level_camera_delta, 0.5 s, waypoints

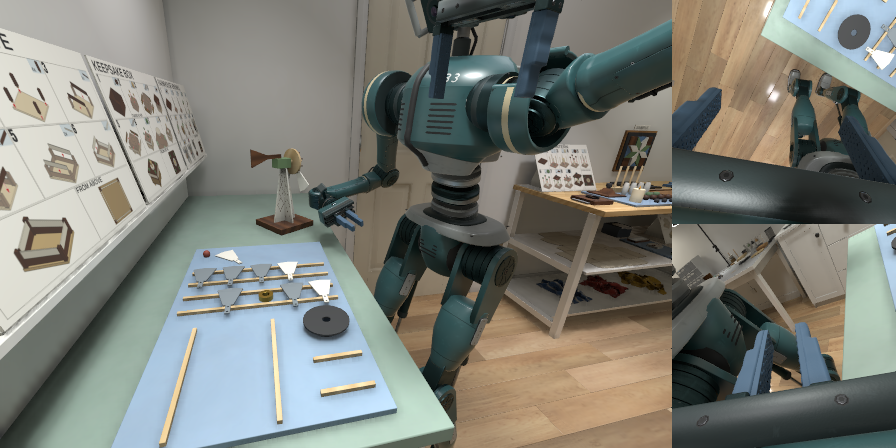R 69 315 864, 59 15 -79, -79 31 -53, 22. L 163 -33 395, 0 100 1, -48 -1 87, 110. Base. Camera 1209, 1 34 94, 100 -4 0

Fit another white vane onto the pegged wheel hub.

R484496370557475531500 L500500500500500500500 B500500500
